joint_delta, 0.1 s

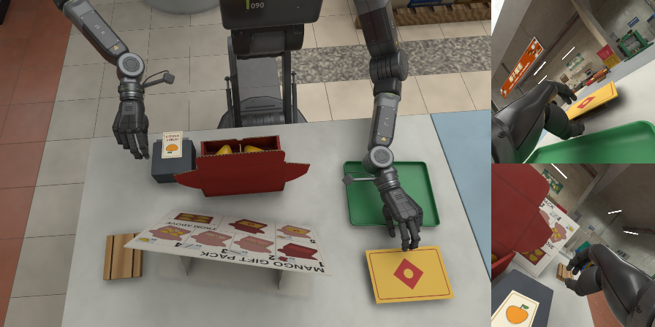R joints 36 98 -69 132 -27 -39 114, 418 -380 161, 57 0 -82, 82 0 57, 13, tips 15 33 124, 24 61 126, 6 61 125, -10 41 66, -21 39 60. L joints 33 26 -36 69 -53 -31 93, 686 288 46, 73 14 -66, -65 -12 -75, 50, tips 15 -15 124, 24 -80 125, 6 -79 125, -10 -40 66, -21 -39 60. Torso joints 311. Base. Camera 799 -112 894, -40 0 -92, 8 100 -3

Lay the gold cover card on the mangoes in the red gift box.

R500500500500499500501501t500500500i500500500m500500500r500500500l500500500 L514480507453452516539501t500501500i500500500m500501500r500500499l501501499 B500500500
